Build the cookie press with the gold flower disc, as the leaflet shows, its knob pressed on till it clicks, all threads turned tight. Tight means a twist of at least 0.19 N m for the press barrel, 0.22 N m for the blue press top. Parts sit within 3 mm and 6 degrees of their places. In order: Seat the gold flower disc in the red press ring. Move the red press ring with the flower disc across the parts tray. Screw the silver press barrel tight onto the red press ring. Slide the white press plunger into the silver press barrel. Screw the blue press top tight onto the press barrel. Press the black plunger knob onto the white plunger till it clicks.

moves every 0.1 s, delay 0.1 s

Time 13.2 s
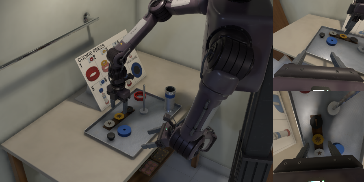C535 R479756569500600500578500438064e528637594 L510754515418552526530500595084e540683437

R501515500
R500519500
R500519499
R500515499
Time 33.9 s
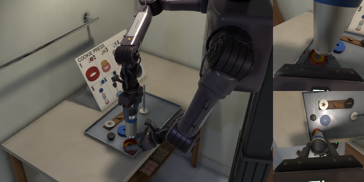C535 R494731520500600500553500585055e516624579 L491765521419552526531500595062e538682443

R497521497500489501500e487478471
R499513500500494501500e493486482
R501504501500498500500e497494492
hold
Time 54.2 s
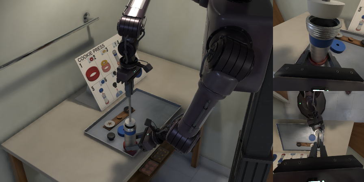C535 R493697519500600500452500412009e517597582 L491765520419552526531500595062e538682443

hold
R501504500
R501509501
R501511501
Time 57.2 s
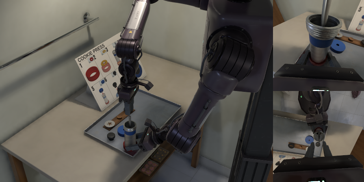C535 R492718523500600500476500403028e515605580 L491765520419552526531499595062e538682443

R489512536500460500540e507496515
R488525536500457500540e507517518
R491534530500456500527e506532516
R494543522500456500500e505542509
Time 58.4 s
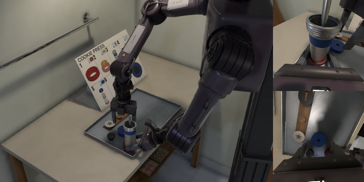C535 R486757543500600500597500474082e520635583 L491765520418552526531500595062e538682443

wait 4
R501500500
hold
hold
R501499500
hold
R501500499
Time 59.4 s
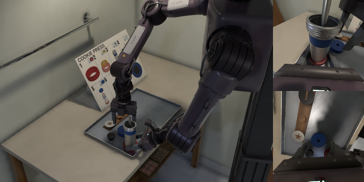C535 R486758544500600500597500474082e521635583 L491765520419552526531499595062e538682443

R501505499
R501511499
R501517499
R501520499e503518491
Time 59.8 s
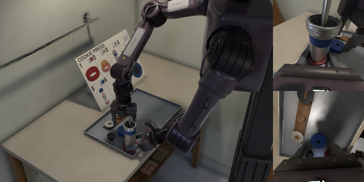C535 R486762543500600500597500474082e521638581 L491765520419552526531500595062e538682443

R501518499e505519493
R501514499e505514494
R501507499
hold
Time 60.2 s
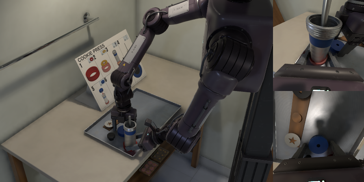C535 R486769543500600500597500474082e522644579 L491765520418552526531500595062e538682443

R500499500
R500499500500500500460
R500499500500500500460
R501499499500500501460
hold
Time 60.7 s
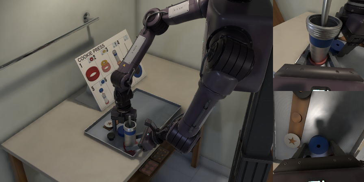C535 R486769543500600500597500474082e522644579 L491765520419552526531499595062e538682443

R501499500500500500460
R501499500500500500460
R501499500500500500490
R501499500500500500490
R500499499500500500490
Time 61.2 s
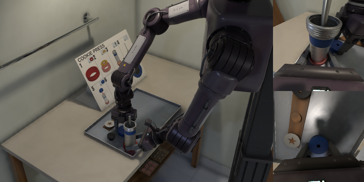C535 R486769543500600500597500474065e523644579 L491765520419552526531499595062e538682443

hold
R501500499
hold
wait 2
R501490500500496500500
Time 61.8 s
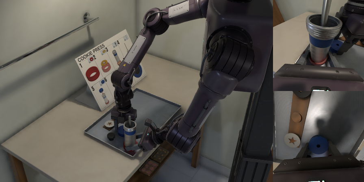C535 R486769543500600500597500474065e522644579 L491765520418552526531500595062e538682443

R501478500500490500500
R501458499500484500500
R502442497500479499500
R503436493500475499500
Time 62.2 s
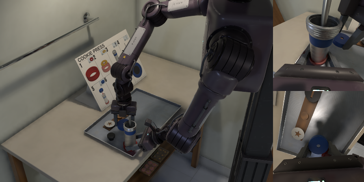C535 R486752543500600500600500496065e521632586 L491765520418552526531500595062e538682443

R505438489501473500500
R506447484501470500500
R507456480500467499500
R510464472500462499500
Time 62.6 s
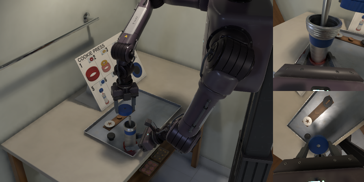C535 R488729536500600500591500541065e519615588 L491765520418552526530500595062e538682443

R512471465500458500500
R512482464501459500500
R511492468500463500500
R507500480500472500500
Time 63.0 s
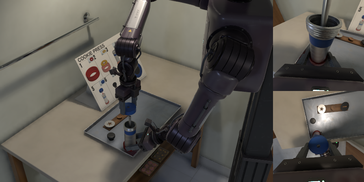C535 R493720522500600500551500586065e514607578 L491765520419552526531499595062e538682443

R504505491500481500500e495493484
R502505498500491500500e497493490
R501501500500497500500e499497496
Re500499500
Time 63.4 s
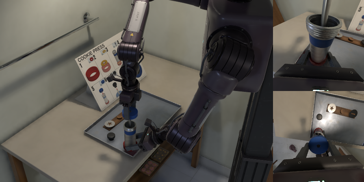C535 R493722520500600500535500594065e512605573 L491765520419552526531499595062e538682443

hold
hold
R500505500
R500511500e498504495
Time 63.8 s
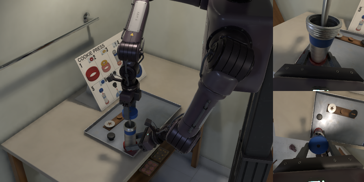C535 R493723520500600500535500594065e512606573 L491765520419552526531499595062e538682443

R500516500e497505491
R501517499e497507491
R501521499e497511491
R501523500e496511490
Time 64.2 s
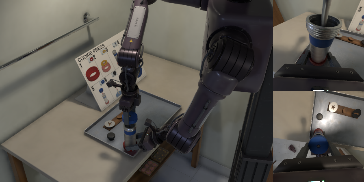C535 R493731520500600500535500594065e511609569 L491765520419552527531499595062e538682443

R501519500e498509489
R501512500e498507493
R501506500e499505497
hold
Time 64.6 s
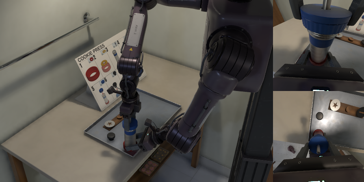C535 R493737520500600500535500594065e510612566 L491765520419552526530499595062e538682443

hold
R501500500500512500500
R501500500500526500500
R501500500500540500500
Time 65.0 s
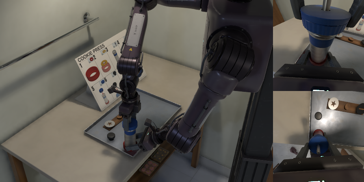C535 R493737520500600500552500585065e511614568 L491765520419552526531499595062e538682443

R501500500500551500500
R501500500500556500500
R501500500500556500500
R501500500500556500500
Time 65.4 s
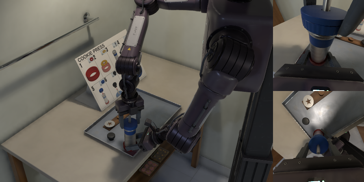C535 R493738520500600500598500521065e513621574 L491765520419552527531499595062e538682443

R501500500500556500500
R501500500500556500500
R502500500500556500500
R502500500500556500500
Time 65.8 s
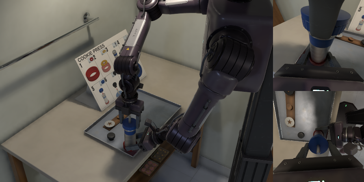C535 R493738520499600500580500441065e516630578 L491765520418552527531500595062e538682443

R502500500500556500500
R501500499500556499500e506514503
R501500499500556499500
R502500499500556500500
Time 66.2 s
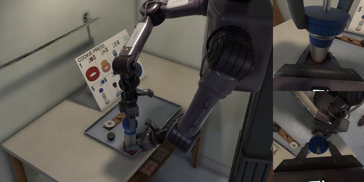C535 R493738520500600500508500400065e520636580 L491765520419552526531499595062e538682443

R502500499500557500500
R502500499500556500500
R501500499500556500500
R501500499500556500500
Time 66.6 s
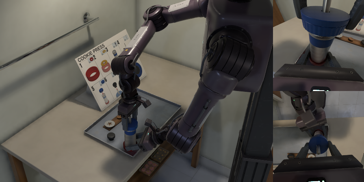C535 R493738520500600500430500428065e524644582 L491765520418551527531499595062e538682443

R501500499500556500500e503506500
R501500499500556500500e500500500
R501500499500556500500e500500499
R501500499500556500500e501502499
